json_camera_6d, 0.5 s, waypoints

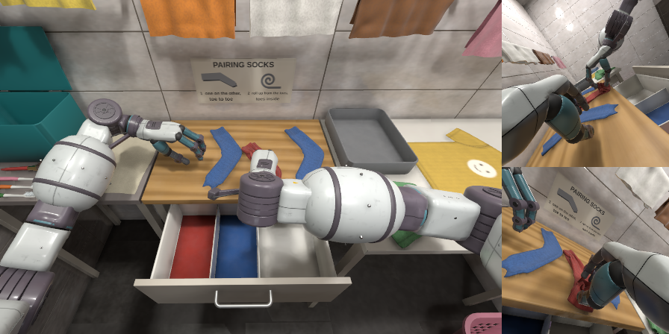R 33 35 669, 6 39 92, 20 -91 37, 30, tips 22 32 154, 30 83 155, 6 83 155. L -187 -31 711, 50 58 64, -86 33 37, 36, tips 21 -30 154, 30 -86 155, 6 -86 155. Base. Head 0 48. Camera 1408, 0 -67 -74
{"right": {"position": [0.033, 0.035, 0.669], "rotation": [-0.977, -0.162, 0.136, 0.201, -0.908, 0.367], "gripper": 0.030, "thumb": [0.022, 0.032, 0.154], "index": [0.030, 0.083, 0.155], "middle": [0.006, 0.083, 0.155]}, "left": {"position": [-0.187, -0.031, 0.711], "rotation": [0.000, 0.745, -0.667, -0.865, 0.335, 0.374], "gripper": 0.036, "thumb": [0.021, -0.030, 0.154], "index": [0.030, -0.086, 0.155], "middle": [0.006, -0.086, 0.155]}, "base": [0.000, 0.000, 0.000], "head": [0.000, 0.837]}

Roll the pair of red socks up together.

{"right": {"position": [0.031, 0.032, 0.655], "rotation": [-0.978, -0.159, 0.137, 0.198, -0.919, 0.341], "gripper": 0.033, "thumb": [0.022, 0.031, 0.154], "index": [0.030, 0.085, 0.155], "middle": [0.006, 0.085, 0.155]}, "left": {"position": [-0.187, -0.031, 0.711], "rotation": [0.000, 0.745, -0.667, -0.865, 0.335, 0.374], "gripper": 0.037, "thumb": [0.021, -0.030, 0.153], "index": [0.030, -0.086, 0.155], "middle": [0.006, -0.086, 0.155]}, "base": [0.000, 0.000, 0.000], "head": [0.000, 0.835]}
